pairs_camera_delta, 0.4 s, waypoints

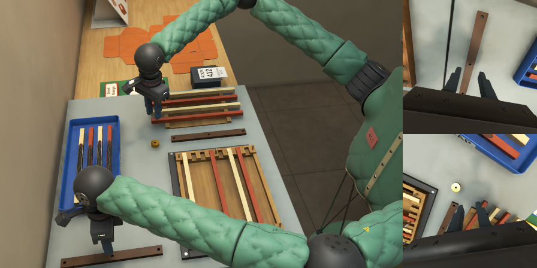R -157 -69 1376, -1 75 66, -77 -43 48, 28. L -230 266 1036, 0 75 67, -17 -66 74, 40. Camera 966, 0 -75 -67

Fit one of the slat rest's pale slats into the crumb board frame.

R: position x=+84 y=-52 z=+61 rotation rx=-0.4 ry=+22.5 rz=+19.3 | L: position x=+0 y=-1 z=+0 rotation rx=+0.0 ry=+0.0 rz=+0.0
